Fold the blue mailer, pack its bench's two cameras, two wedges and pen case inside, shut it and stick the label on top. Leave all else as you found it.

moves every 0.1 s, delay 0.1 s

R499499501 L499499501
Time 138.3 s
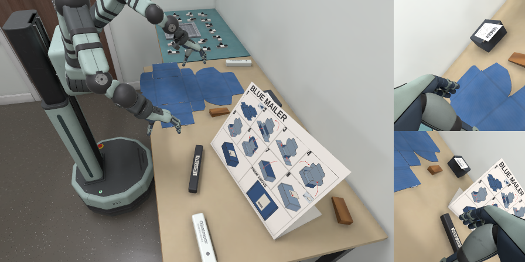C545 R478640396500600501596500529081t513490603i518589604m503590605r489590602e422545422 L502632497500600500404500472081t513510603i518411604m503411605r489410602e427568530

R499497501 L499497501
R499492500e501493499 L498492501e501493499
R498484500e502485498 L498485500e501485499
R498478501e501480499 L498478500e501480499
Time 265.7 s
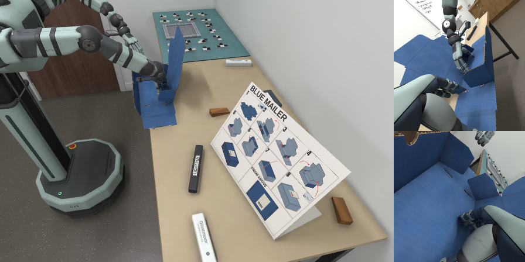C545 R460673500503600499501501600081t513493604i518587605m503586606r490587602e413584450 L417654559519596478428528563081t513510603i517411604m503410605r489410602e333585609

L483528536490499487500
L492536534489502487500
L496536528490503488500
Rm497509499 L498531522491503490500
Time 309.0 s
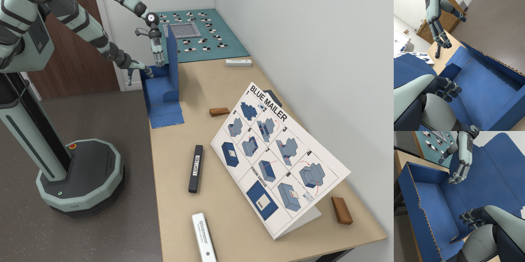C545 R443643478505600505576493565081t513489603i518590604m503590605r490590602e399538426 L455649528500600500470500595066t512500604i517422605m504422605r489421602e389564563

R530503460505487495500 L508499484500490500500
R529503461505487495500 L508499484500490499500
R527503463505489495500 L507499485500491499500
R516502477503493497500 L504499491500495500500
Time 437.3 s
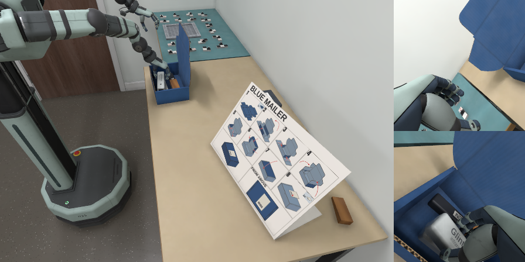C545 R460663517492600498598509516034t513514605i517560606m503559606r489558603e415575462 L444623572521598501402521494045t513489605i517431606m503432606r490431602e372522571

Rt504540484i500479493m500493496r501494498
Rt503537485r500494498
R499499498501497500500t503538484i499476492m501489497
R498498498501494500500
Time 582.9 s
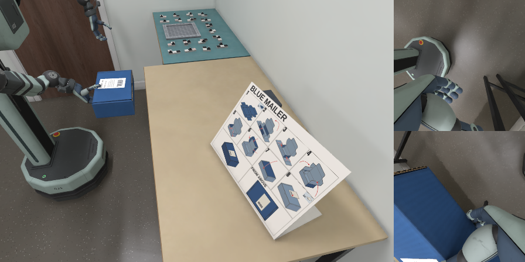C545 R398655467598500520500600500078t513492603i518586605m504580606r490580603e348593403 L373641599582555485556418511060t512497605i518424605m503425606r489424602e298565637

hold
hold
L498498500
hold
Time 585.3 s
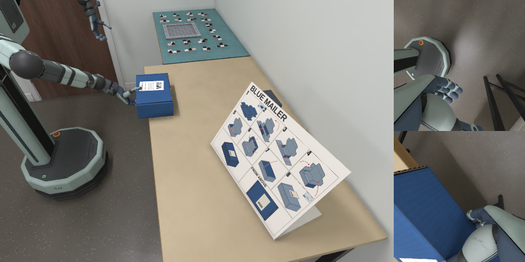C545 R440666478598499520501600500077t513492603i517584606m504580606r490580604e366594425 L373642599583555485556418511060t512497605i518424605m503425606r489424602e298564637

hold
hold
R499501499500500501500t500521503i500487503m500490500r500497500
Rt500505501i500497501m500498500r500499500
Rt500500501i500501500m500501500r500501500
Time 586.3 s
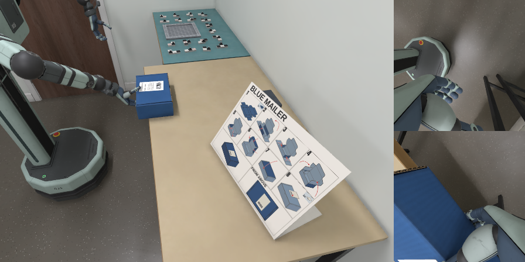C545 R440667478598499520501600500081t512485601i518589604m504582606r490582604e367595425 L373642599582555485556418511060t512497605i518424605m503425606r489424602e298564637

Rt501498498i500509494m500512496r500512496
Rt500495496i500514491m500512495r500511495
Rt500494496i500510493r500509495
Rt501497498i500503498r500505497
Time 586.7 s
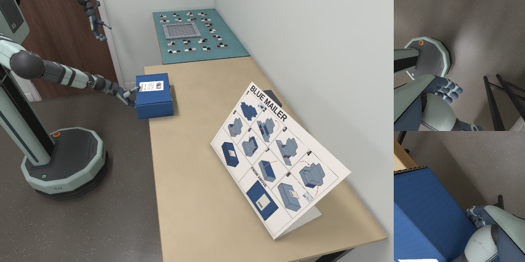C545 R440667478598499520501600500081t513482599i518599598m504595602r490595600e367595425 L373642599583555485556418511060t512497605i518424605m503425606r489424602e298564637

Rt501500500i500497502m500502499
Rt501501501i500495503
hold
Rt499501500i500498501
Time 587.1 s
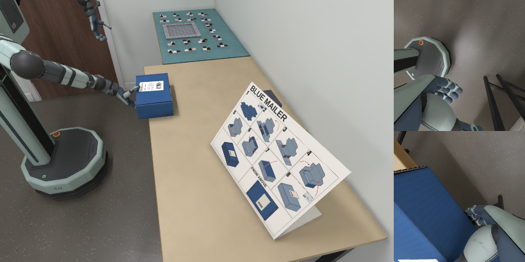C545 R440667478598499520501600500081t514481599i518598599m504598601r489598597e367595425 L373642599582555485556418511060t512497605i518424605m503425606r489424602e298564637

hold
R499499499
Rt499500500
hold
hold
R499498500
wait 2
R496499498
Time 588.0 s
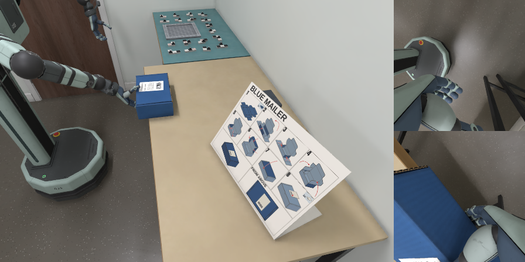C545 R440667478598499520501600500081t512482599i518597599m504598601r489598597e367595425 L373642599583555485556418511060t512497605i518424605m503425606r489424602e298564637

R486499496
R478497495
R476494495
R481489495
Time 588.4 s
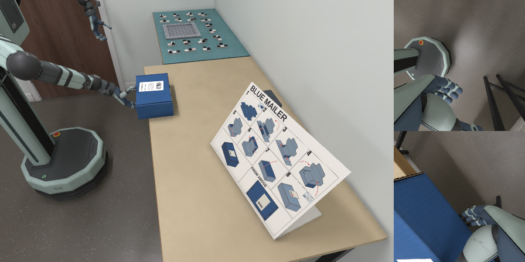C545 R435666477598500520500600500081t512482599i518597599m504598601r489598597e365594422 L373642599582555485556418511060t512497605i518424605m503425606r489424602e298564637

R489483497
R496476499
R498474499
R502477500
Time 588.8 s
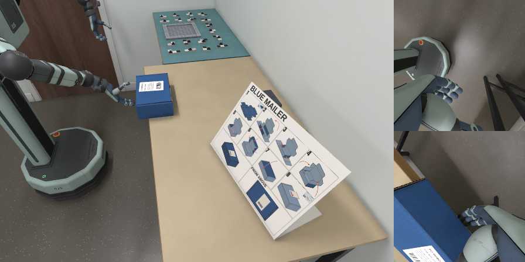C545 R429659476598499520501600500081t512482599i518597599m504598601r489598597e362590417 L373641599583555485556418511060t512497605i518424605m503425606r489424602e298564637

R512487503
R520496504
R524499505
R524499505
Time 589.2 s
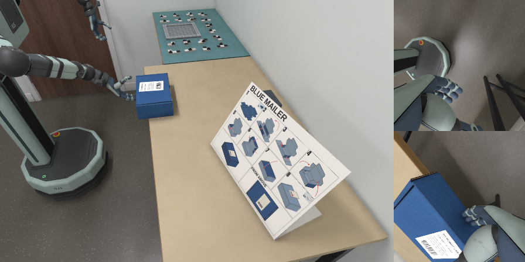C545 R434653477598499520501600500081t512482599i518597599m504598601r489598597e363587417 L373641599583555485556418511060t512497605i518424605m503425606r489424602e298564637

R524499505
R524499505
R524499505
R524499505
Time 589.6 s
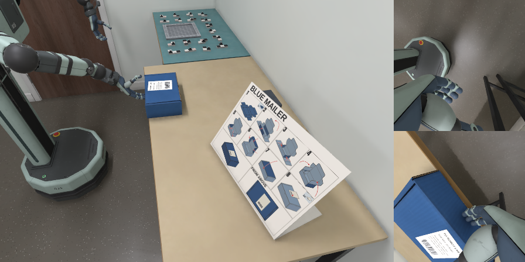C545 R445653479598499520500600500081t512482599i518597599m504598601r489598597e367587423 L373642599582555485556418511060t512497605i518424605m503425606r489424602e298564637

R524499505
R523499505m499499500
R523499505
R524499505
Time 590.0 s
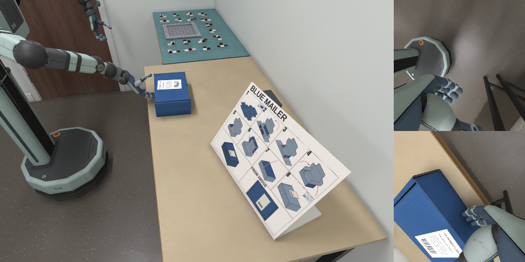C545 R456653481598500520500600500081t512482599i518597599m503598601r489598597e371588430 L373642599582555485556418511060t512497605i518424605m503425606r489424602e298564637

R524498504
R520498504
R511499502m501498501
hold
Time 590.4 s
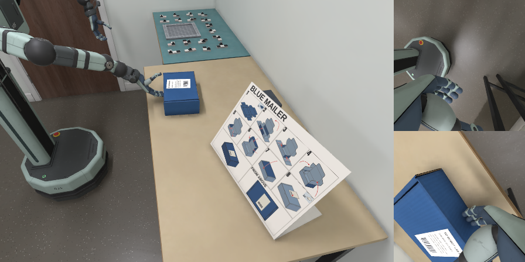C545 R466653484598500520500600500081t513482599i518597599m503599600r489598597e374590438 L373642599582555485556418511060t512497605i518424605m503425606r489424602e298564637

Rm501498501
hold
R499499499
hold
R499499499
hold
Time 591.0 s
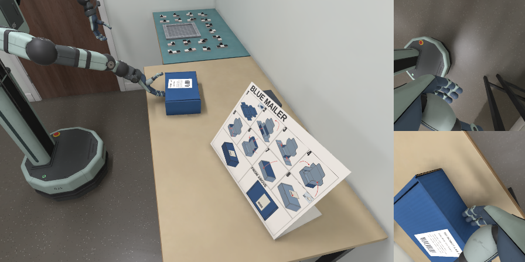C545 R467653484598500520500600500081t513482599i518597599m503597601r489598597e374590439 L373642599583555485556418511060t512497605i518424605m503425606r489424602e298564637

hold
R482497495
R465494491
R461491490501500497500m500501499
R465487492502499493500
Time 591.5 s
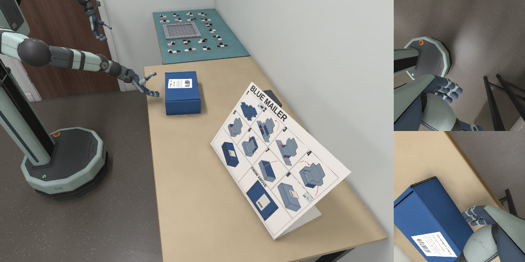C545 R458651482598499520501600501081t512482599i518597599m503597601r489598597e372588432 L373642599582555485556418511060t512497605i518424605m503425606r489424602e298564637

R467484494502499490500e485501473
R466482494502500488500
R465480493503500487500
R465479492503500487500
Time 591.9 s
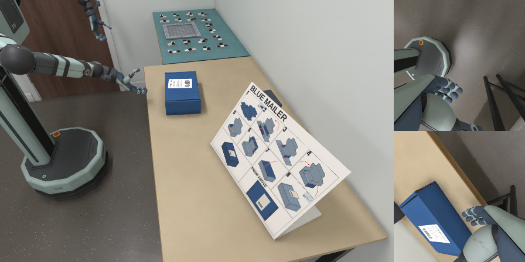C545 R443644479597483520516599503081t512482599i518597599m503598600r489598597e365587420 L373642599582555485556418511060t512497605i518424605m503425606r489424602e298564637

R465479492503500487500
R468480493503500488500
R480488495501500492500
R493496498
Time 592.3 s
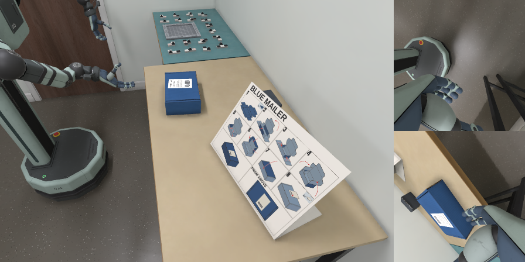C545 R428635476593468519532595507081t513482599i518597599m503598600r489598597e360588413 L373641599583555485556418511060t512497605i518424605m503425606r489424602e298564637

hold
hold
hold
hold
hold
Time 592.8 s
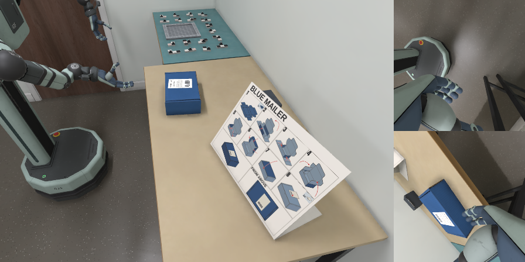C545 R428634475592466519533594507081t513482599i518597599m503598600r489598597e360589413 L373642599582555485556418511060t512497605i518424605m503425606r489424602e298564637

hold
hold
R498500502495495498500t500503502i500498502m500498502r500497502
R498500503489490497500t500506504i500494504m500494504r500493504
R498500502486488497500t500509505i500491505m500491505r500490504
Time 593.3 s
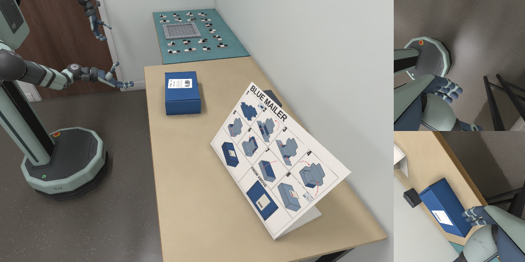C545 R428635476590466526535594503081t512483600i518597600m503597601r490597598e360589413 L373642599582555485556418511060t512497605i518424605m503425606r489424602e298564637

R498500502485487497500t500510504i500489504m500489503r500489503
R498500502486487497500t500511503i500489503m500489502r500489501
R499500503486488496500t500511501i500490501m500489500r500490501
R499500503486488496500t500507500i500491500m500489500r500490500
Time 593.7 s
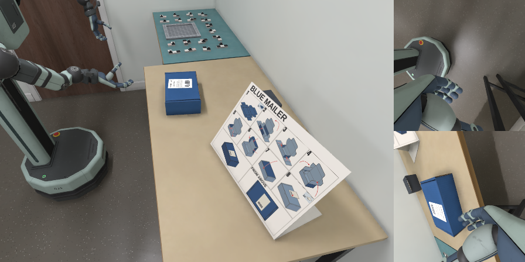C545 R427635478582470550540591490077t512494605i518583605m504584605r490583602e358585410 L373641599583555485556418511060t512497605i518424605m503425606r489424602e298564637

R499500503486488496500t500503500i500491500m500489500r500490500
R498500503486488496500t500503500i500490500m500489500r500489500
R498500503485488496500t500506500i500490500m500489500r500489500
R499499503485488496500t500510500i500489500m500489500r500489500
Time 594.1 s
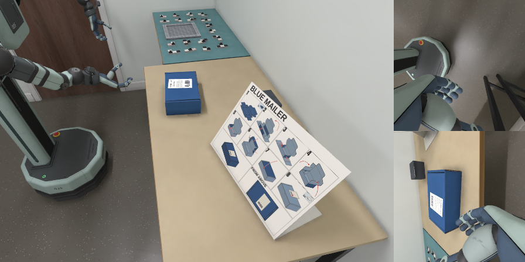C545 R427636481569479569548585479058t513501605i517571605m504570605r490571602e357581409 L373642599582555485556418511060t512497605i518424605m503425606r489424602e298564637

R499499503486489496500t500511500i500489500m500488500r500489500
R499499504486489496500t500511500i500489500m500495500r500495500
R500499504486489496500t500511500i500495500m500495500r500495500
R500499504486488496500t500511500i500496500m500497500r500496500
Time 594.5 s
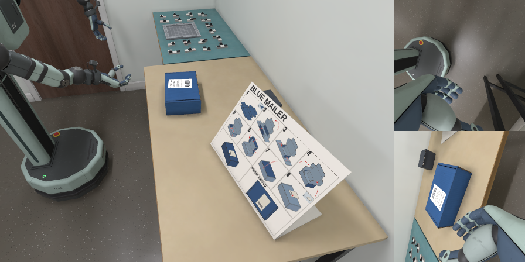C545 R426636483555492583557576470033t512513605i517558605m504559605r490560602e356577408 L373642599582555485556418511060t512497605i518424605m503425606r489424602e298564637

R499499504485488496500t500503499i500497499
R499499504485489495500t501514496i500490497m500494498
R499498505486489495500t500502500i500499500m500499500
R499498505485489496500t500504500i500499500m500499500
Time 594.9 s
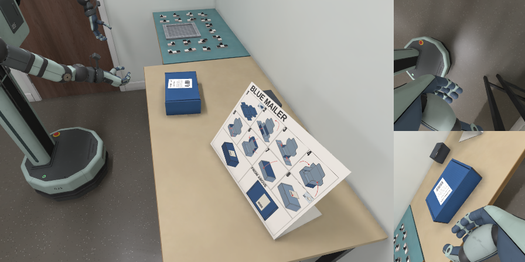C545 R426636485539509592568564465016t513524603i517552604m504554604r490556602e357572409 L373642599582555485556418511060t512497605i518424605m503425606r489424602e298564637

R499498505485489496500t501511497i500495499m500497499e504490506
R499499505485489496500t500498500i500502500m500501500e504491506
R499499505485489495500t500496501i500504501e506489509
R499498505485489495500e506487510
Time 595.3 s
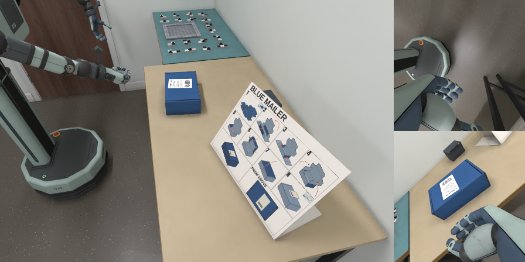C545 R426637488525528593578551464012t513528603i518551604m504554604r490556602e358567411 L373641599583555485556418511060t512497605i518424605m503425606r489424602e298564637

R499499505485490496500
R499498505485490496500
R499498506485490496500
R499498506485490496500
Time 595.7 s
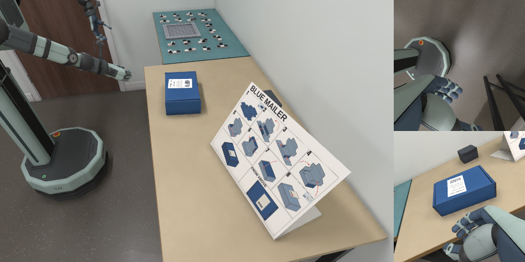C545 R425637490513548587586538466020t513523604i518556605m504555605r490556602e361561416 L373642599582555485556418511060t512497605i518424605m503425606r489424602e298564637

R499499506484490496500
R498499506484490496500
R498498506484490496500
R498498507484490497500
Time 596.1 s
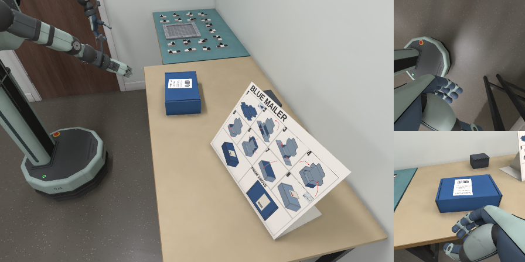C545 R424637493504567574593525473020t513523604i518556605m504555605r490556602e363554423 L373642599582555485556418511060t512497605i518424605m503425606r489424602e298564637

R499498507484490497500
R499499507484491497500
R498499507484491497500
R498499507484492497500
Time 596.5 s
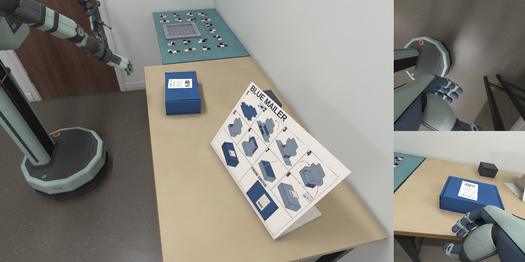C545 R424638496498583556597515482020t513523604i518556605m504555605r490556602e366547433 L373642599582555485556418511060t512497605i518424605m503425606r489424602e298564637

R499499507483492497500
R498499508483492497500
R498499508483492497500
R498499508483492498500
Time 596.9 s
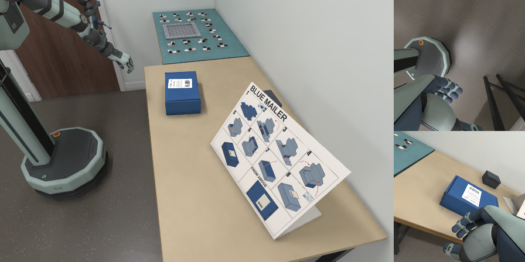C545 R423638499496595532599507491020t513523604i518556605m504555605r490556602e367541446 L373642599582555485556418511060t512497605i518424605m503425606r489424602e298564637

R498499508483493498500
R498500507482493498500
R498500507484494498500
R498500504490496499500
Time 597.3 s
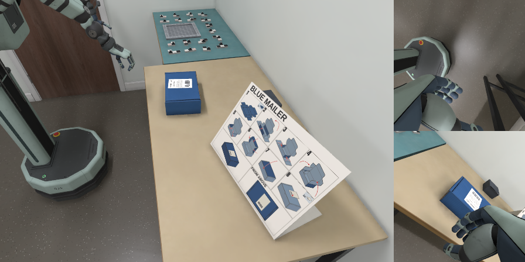C545 R423639502497600503600503502020t513523604i518556605m504555605r490556602e367538466 L373642599583555485556418511060t512497605i518424605m503425606r489424602e298564637

hold
hold
hold
R499499499
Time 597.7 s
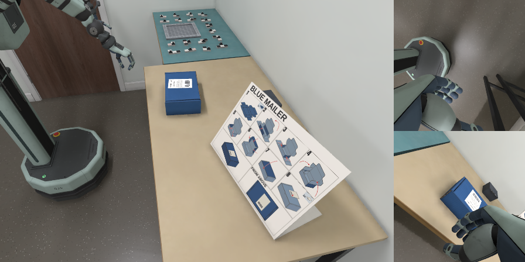C545 R423639502497600500600503503020t513523604i518556605m504555605r490556602e367538467 L373642599583555485556418511060t512497605i518424605m503425606r489424602e298564637

hold
B502499500
B509497500
B519493500
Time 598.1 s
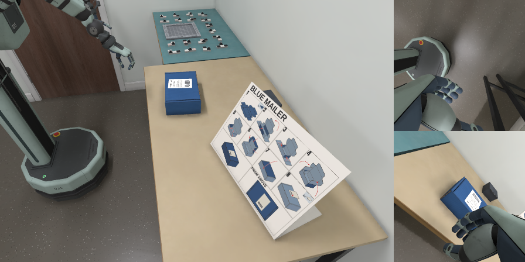C545 R423638503497600500600503503020t513523604i518556605m504555605r490556602e367538467 L373641599583554485556418511060t512497605i518424605m503425606r489424602e298564637

B528489500
B536486500
B543483500
B547481500
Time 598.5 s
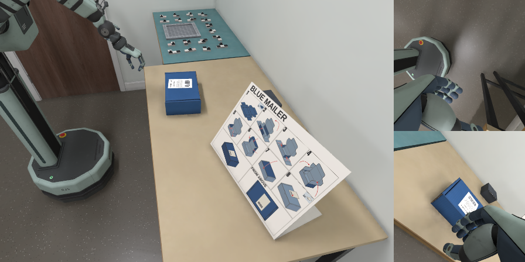C545 R438639500497600500600503503020t513523604i518556605m504555605r490556602e379538465 L388642597582555485556418511060t512497605i518424605m503425606r489424602e311564634

B549481500
B550481500
B549481500
B546482500
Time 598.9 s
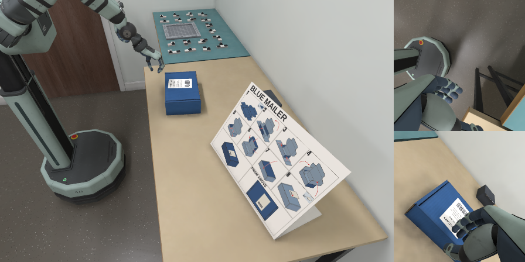C545 R463639496497600500600503503020t513523604i518556605m504555605r490556602e407538461 L414642592582555485556418511060t512497605i518424605m503425606r489424602e339564630

B540485500
B533487500
B525490500
B516494500
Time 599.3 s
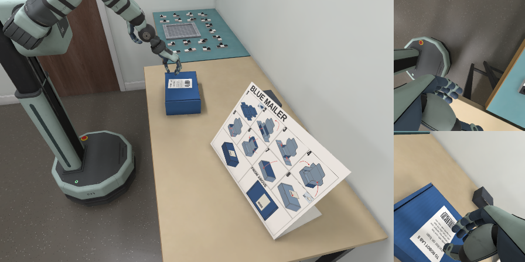C545 R479639493497600500600503503020t513523604i518556605m504555605r490556602e421538458 L429642590582555485556418511060t512497605i518424605m503425606r489424602e352564628

hold
hold
hold
hold
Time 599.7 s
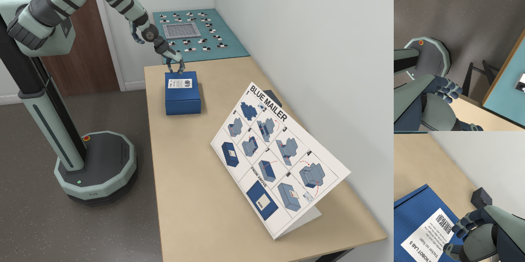C545 R481638493497600500600503503020t513523604i518556605m504555605r490556602e425537457 L431641589583554485556418511060t512497605i518424605m503425606r489424602e356564627

hold
hold
hold
hold
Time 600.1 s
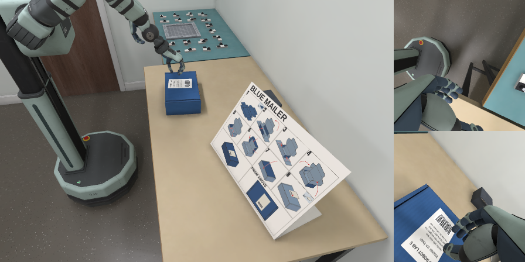C545 R481639493497600500600503503020t513523604i518556605m504555605r490556602e425538458 L431642589582555485556418511060t512497605i518424605m503425606r489424602e356564627

hold
R496506506502500500500
R493514513505501499500
R492518515506501499500
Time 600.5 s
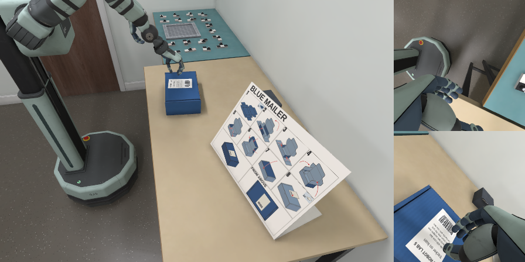C545 R480641495497600502600503503020t513523604i518556605m504555605r490556602e425539458 L431641589583554485556418511060t512497605i518424605m503425606r489424602e356564627

R493518514505501499500
R495520509
R497521504502500500500
R498517501
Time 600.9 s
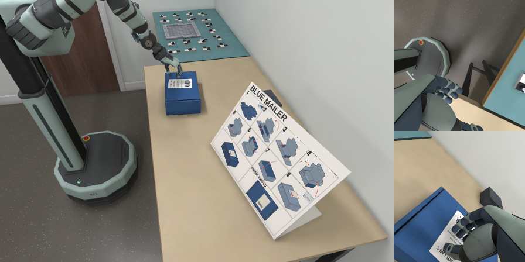C545 R478649501498600508600502502020t513523604i518556605m504555605r490556602e428545461 L431642589582555485556418511060t512497605i518424605m503425606r489424602e356564627

R499511499
R499508498
R499507499
Rm500501501
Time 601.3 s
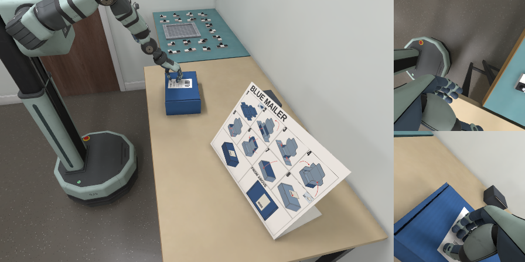C545 R478654501498600509600501502020t513523604i517555605m504554604r490556602e430549462 L431641589583555485556418511060t512497605i518424605m503425606r489424602e356564627

hold
Rm500501501
hold
R498502498m500502502
R498495498500500500500
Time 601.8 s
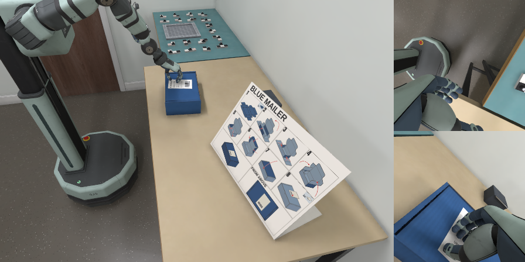C545 R478654501498600509600502502020t513523604i517556605m504555604r490556602e430549463 L431642589583555485556418511060t512497605i518424605m503425606r489424602e356564627

R499488496
R499489488
R499496480m500500499
R499503484m500499499
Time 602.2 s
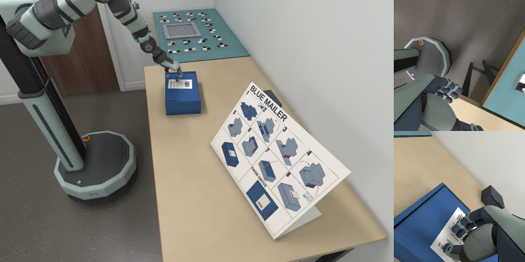C545 R478651498498600509600501502021t513523604i517556605m504556606r490556602e429546460 L431642589582555485556418511060t512497605i518424605m503425606r489424602e356564627

R500507493
R499509499
R499508500
R499505499
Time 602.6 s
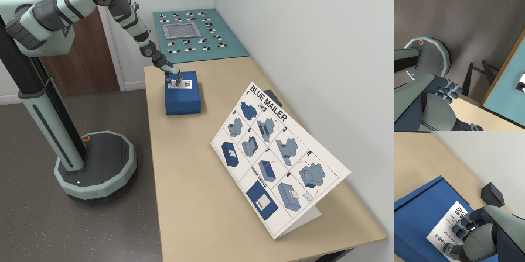C545 R478654495499600509600501502020t513523604i517556605m504555605r490556602e430548458 L431642589582555485556418511060t512497605i518424605m503425606r489424602e356564627

R498502499
R498495499t500501500m500501501
R499489497
R500489487
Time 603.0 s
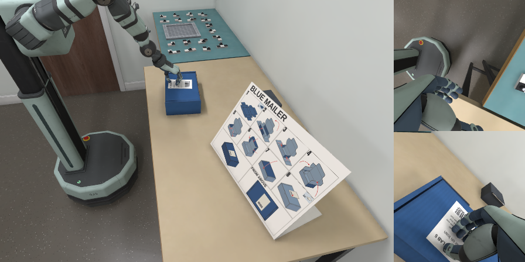C545 R478653495498600509600501502020t513523604i517556605m504556605r490556602e430548458 L431642589582555485556418511060t512497605i518424605m503425606r489424602e356564627

R499495479
R499502484
R499507493
R499510499
